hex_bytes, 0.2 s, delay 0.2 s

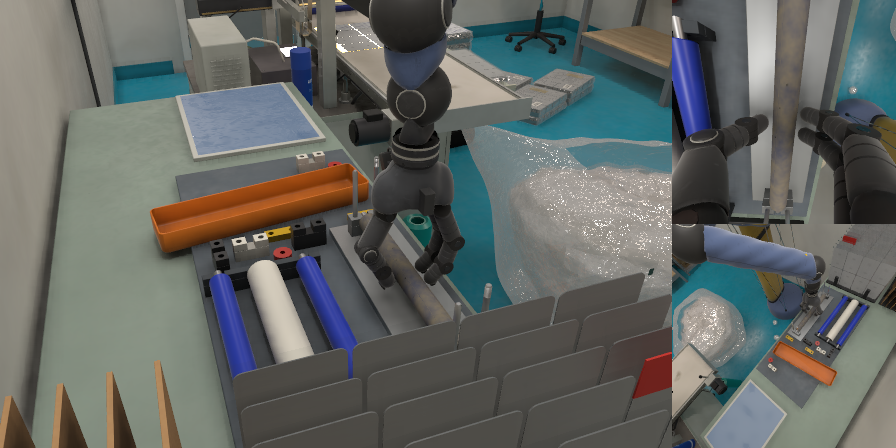R 92 520 680, -1 100 0, 95 0 32, 40, tips 0 -32 176, 15 31 178, -15 31 178. Base. Camera 1442, -1 54 84, 100 2 0

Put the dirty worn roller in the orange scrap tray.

800800800800800800BCE800800800800800800800800800800800800
